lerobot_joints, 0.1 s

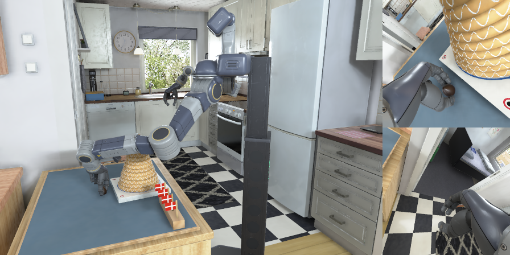R joints 86 80 -69 102 84 -75 1, 458 -385 291, 1 0 -100, 98 20 1, 23, tips 15 28 124, 24 66 125, 6 65 125, -10 40 66, -22 39 60. L joints 65 59 -83 57 98 -73 -87, 493 363 27, 0 0 -100, -35 94 0, 29, tips 15 -24 124, 24 -68 125, 6 -67 125, -10 -40 66, -21 -39 60. Torso joints 639. Base. Camera -175 1310 547, 27 -94 -22, -96 -28 -1
{"right_j1.pos": 86.4, "right_j2.pos": 80.5, "right_j3.pos": -69.2, "right_j4.pos": 102.3, "right_j5.pos": 83.7, "right_j6.pos": -74.7, "right_j7.pos": 1.2, "right_grip.pos": 24, "right_thumb_x.pos": 14.8, "right_thumb_y.pos": 27.7, "right_thumb_z.pos": 124.4, "right_index_x.pos": 23.7, "right_index_y.pos": 65.9, "right_index_z.pos": 124.9, "right_middle_x.pos": 6.4, "right_middle_y.pos": 65.5, "right_middle_z.pos": 125.0, "right_ring_x.pos": -9.7, "right_ring_y.pos": 39.9, "right_ring_z.pos": 65.7, "right_little_x.pos": -21.6, "right_little_y.pos": 38.7, "right_little_z.pos": 59.5, "left_j1.pos": 65.4, "left_j2.pos": 59.1, "left_j3.pos": -82.7, "left_j4.pos": 56.5, "left_j5.pos": 98.0, "left_j6.pos": -73.5, "left_j7.pos": -87.1, "left_grip.pos": 30, "left_thumb_x.pos": 15.4, "left_thumb_y.pos": -24.1, "left_thumb_z.pos": 124.3, "left_index_x.pos": 23.9, "left_index_y.pos": -68.3, "left_index_z.pos": 125.1, "left_middle_x.pos": 6.1, "left_middle_y.pos": -67.2, "left_middle_z.pos": 125.5, "left_ring_x.pos": -9.7, "left_ring_y.pos": -40.2, "left_ring_z.pos": 66.1, "left_little_x.pos": -20.7, "left_little_y.pos": -38.9, "left_little_z.pos": 59.6, "t1.pos": 639.2, "forward.pos": 0.0, "left.pos": 0.0, "turn_left.pos": 0.0}

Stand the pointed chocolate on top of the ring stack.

{"right_j1.pos": 86.4, "right_j2.pos": 80.5, "right_j3.pos": -69.2, "right_j4.pos": 102.3, "right_j5.pos": 83.7, "right_j6.pos": -74.7, "right_j7.pos": 1.2, "right_grip.pos": 24, "right_thumb_x.pos": 14.7, "right_thumb_y.pos": 27.8, "right_thumb_z.pos": 124.4, "right_index_x.pos": 23.6, "right_index_y.pos": 66.0, "right_index_z.pos": 124.9, "right_middle_x.pos": 6.3, "right_middle_y.pos": 65.5, "right_middle_z.pos": 125.0, "right_ring_x.pos": -9.8, "right_ring_y.pos": 40.1, "right_ring_z.pos": 65.1, "right_little_x.pos": -21.4, "right_little_y.pos": 38.6, "right_little_z.pos": 59.5, "left_j1.pos": 65.4, "left_j2.pos": 59.1, "left_j3.pos": -82.7, "left_j4.pos": 56.5, "left_j5.pos": 98.0, "left_j6.pos": -73.5, "left_j7.pos": -87.1, "left_grip.pos": 23, "left_thumb_x.pos": 15.4, "left_thumb_y.pos": -25.6, "left_thumb_z.pos": 124.3, "left_index_x.pos": 23.9, "left_index_y.pos": -64.3, "left_index_z.pos": 125.1, "left_middle_x.pos": 6.1, "left_middle_y.pos": -64.7, "left_middle_z.pos": 125.0, "left_ring_x.pos": -9.7, "left_ring_y.pos": -40.2, "left_ring_z.pos": 65.7, "left_little_x.pos": -21.2, "left_little_y.pos": -39.4, "left_little_z.pos": 59.2, "t1.pos": 639.2, "forward.pos": 0.0, "left.pos": 0.1, "turn_left.pos": 0.0}
